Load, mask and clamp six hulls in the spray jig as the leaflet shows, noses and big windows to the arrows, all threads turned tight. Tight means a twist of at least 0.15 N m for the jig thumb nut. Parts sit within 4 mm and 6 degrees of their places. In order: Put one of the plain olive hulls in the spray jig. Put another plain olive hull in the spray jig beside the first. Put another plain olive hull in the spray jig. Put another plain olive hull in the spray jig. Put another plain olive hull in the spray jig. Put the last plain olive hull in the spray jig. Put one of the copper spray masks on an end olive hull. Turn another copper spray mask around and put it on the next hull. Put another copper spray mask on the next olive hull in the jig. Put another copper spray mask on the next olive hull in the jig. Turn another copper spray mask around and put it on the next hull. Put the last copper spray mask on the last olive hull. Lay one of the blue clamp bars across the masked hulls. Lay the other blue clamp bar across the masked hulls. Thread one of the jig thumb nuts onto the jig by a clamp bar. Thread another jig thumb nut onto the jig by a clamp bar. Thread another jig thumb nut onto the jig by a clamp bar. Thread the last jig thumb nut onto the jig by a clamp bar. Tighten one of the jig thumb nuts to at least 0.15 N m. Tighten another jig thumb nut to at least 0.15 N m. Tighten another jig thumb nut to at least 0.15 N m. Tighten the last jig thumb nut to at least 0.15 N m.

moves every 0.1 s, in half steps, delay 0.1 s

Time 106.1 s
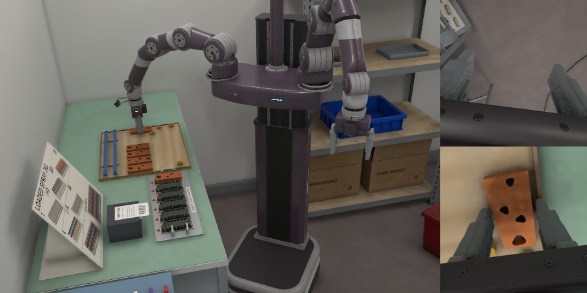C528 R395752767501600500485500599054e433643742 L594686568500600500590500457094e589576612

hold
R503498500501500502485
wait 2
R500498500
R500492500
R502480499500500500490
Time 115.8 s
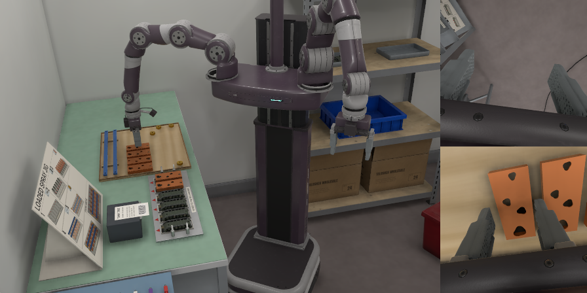C528 R399748723500600501519501402052e423625717 L594686568500600500590500457094e589577613

R503524500
R501522502
R503518500
hold
R502502499
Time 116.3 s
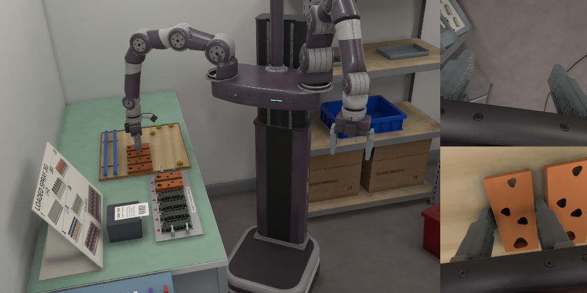C528 R399754723500600501519501402052e422631718 L594686568500600500590500457094e589577613

hold
R503498500
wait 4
R503496500
hold
R503498500
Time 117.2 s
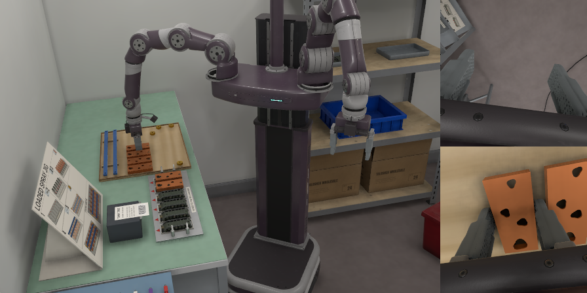C528 R399754723500600501519501402052e422631717 L594686568500600500590500457094e589577613

hold
R503498500500502500488
hold
hold
R500498500
R500492500
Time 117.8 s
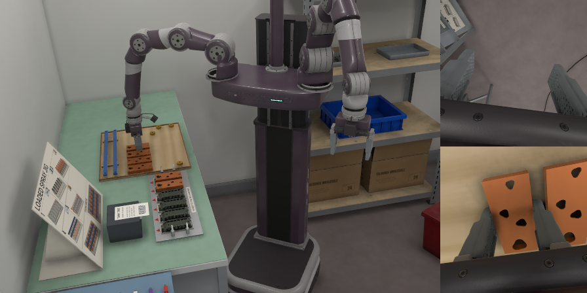C528 R399754723500600501518501402046e422631717 L594686568500600500590500457094e589577613

R503480500
R503470500498500501490
R500466500
R502460499
R505452496
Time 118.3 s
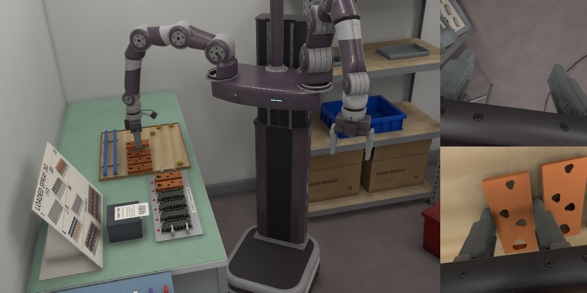C528 R399748723499600500518500402047e423626718 L594686568500600500590500457094e589577613

R510444483
R519436464
R529442442
R541462416
R548482399
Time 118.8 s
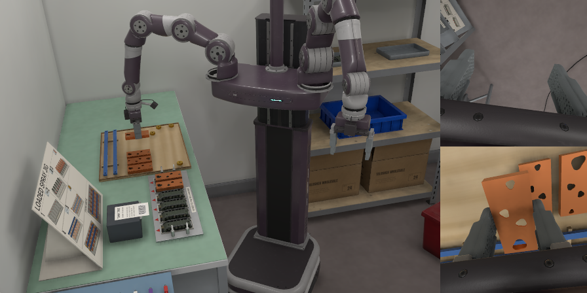C528 R403734715499600500518500402047e426611711 L594686568500600500590500457094e589577613

R551494394
R550498392
R550500392499498498500
R553500392
R553498392
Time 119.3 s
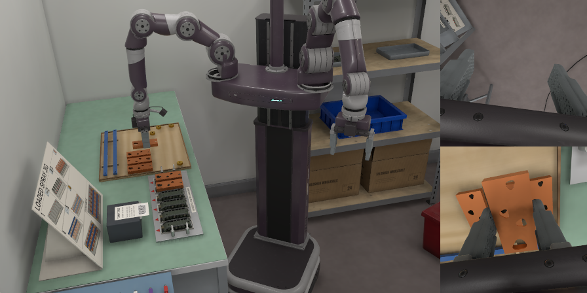C528 R416732686500600500519500402047e429606688 L594686568500600500590500457094e589577613

R549498393
R546498393e549502408 Le500498500
R546496390500500500500e556502410
R546496390e562504415 Le500496497
R545498391e564504421
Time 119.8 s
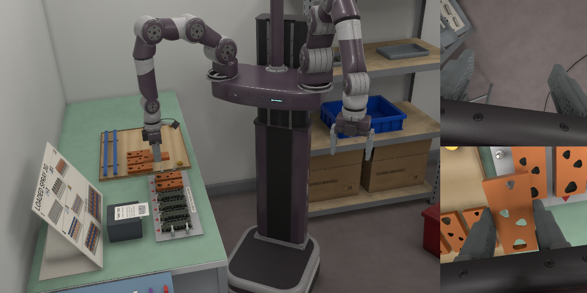C528 R431732656500600500519500402047e439606662 L594686568500600500590500457094e589576613

R546498390e563506427
R547506397e555514433
R543520412e546530444 Le500498500
R531538433
R519558462
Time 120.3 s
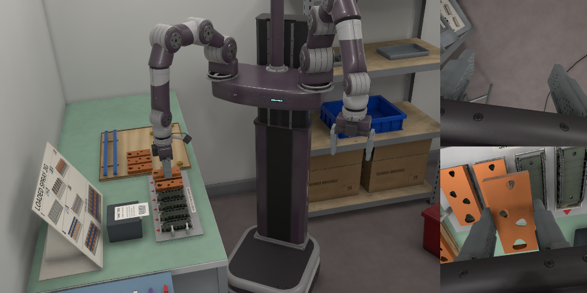C528 R443734628500600501519501402047e455610643 L594686568500600500590500457094e589576613

R509560481
R503544493
R501524502
hold
R501500502
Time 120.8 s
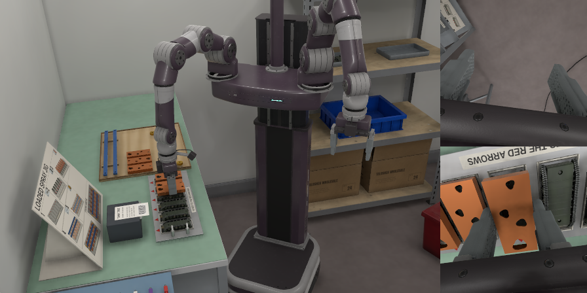C528 R446747622500600500519500402047e456622638 L594686568500600500590500457094e589576613

hold
hold
hold
R498498501
R497500502
hold
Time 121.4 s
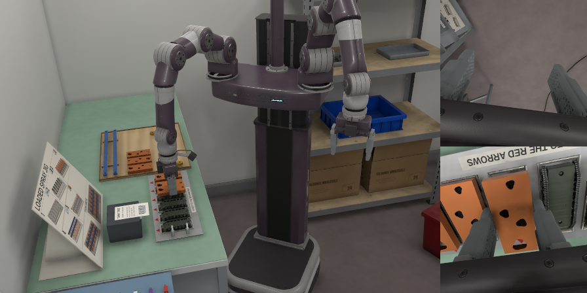C528 R446747622500600500519500402047e456622638 L594686568500600500590500457094e589576613

hold
hold
R501502502
R501508502
R501514502
R502514503
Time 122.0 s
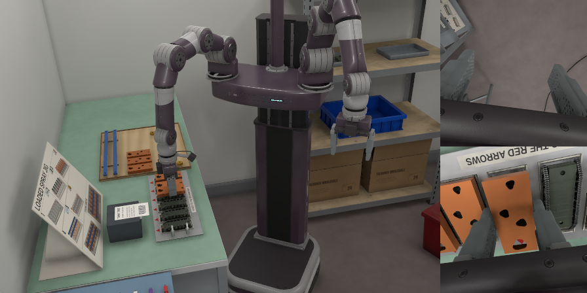C528 R446748622500600500519500402047e456623637 L594686568500600500590500457094e589576613

R500512503
R500510503
hold
R501500502
hold
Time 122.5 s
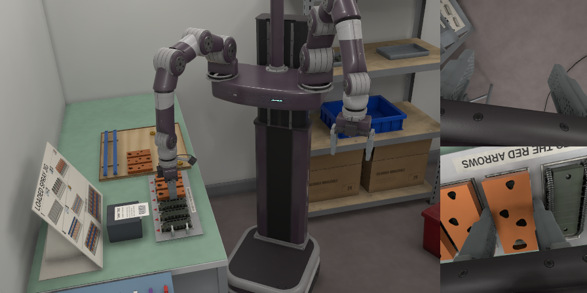C528 R446751622500600500519500402047e456627637 L594686568500600500590500457094e589576613

hold
R500498503500500500510
R500498503500500500505
hold
hold
R501496502
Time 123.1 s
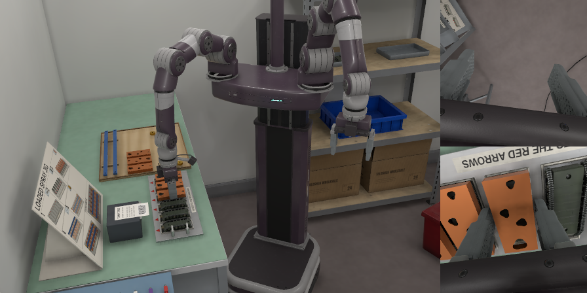C528 R446751622500600500519500402052e456627637 L594686568500600500590500457094e589576613

R501486502
R501476502
R500470503
R498466504
R494452512
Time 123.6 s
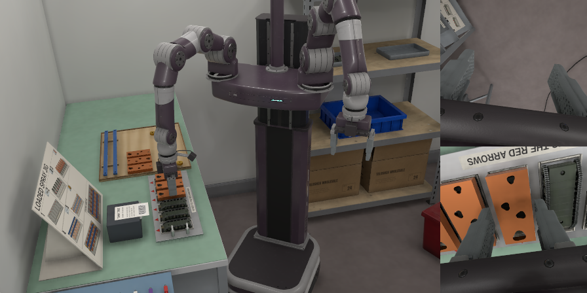C528 R446745623500600500519500402052e456621638 L594686568500600500590500457094e589576613

R489438525
R475442550
R462456577
R452476597
R447492608
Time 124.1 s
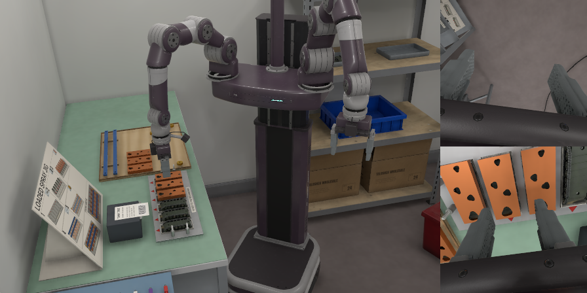C528 R439733635500600499519500402052e452609647 L594686568500600500590500457094e589576613

R445498611
R443500613
R443500613
R445498611
R443498613
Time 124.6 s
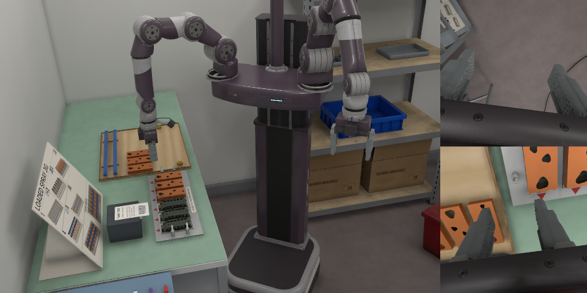C528 R424733666500600500519500402052e436607668 L594686568500600500590500457094e589576613

R443498613
R440498612500500500500
R442500611
R448508602
R457520590
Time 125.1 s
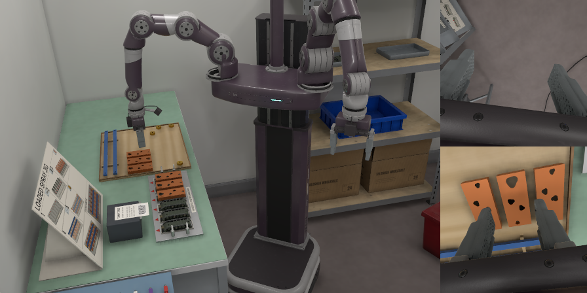C528 R407733698501600499519499402052e426609699 L594686568500600500590500457094e589576612

R470540564
R483558537
R493552517
R499536506
R501518502
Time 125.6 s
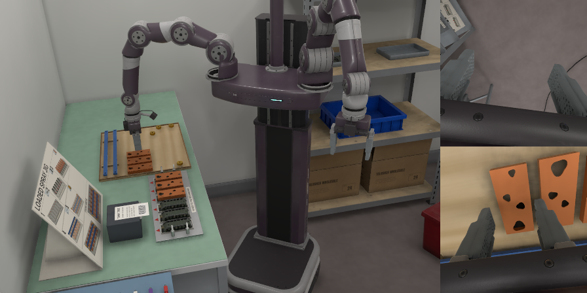C528 R402744708501600500519500402052e423620706 L594686568500600500590500457094e589576612

hold
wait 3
R503498500
hold
hold
R504506499
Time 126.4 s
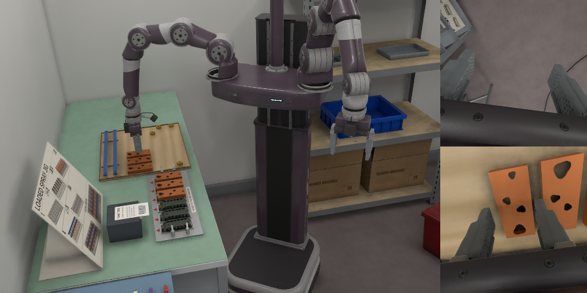C528 R402746707500600500519500402052e423622706 L594686568500600500590500457094e589576612

R504518499
R503524500
R501524502
R501522502
R501518502
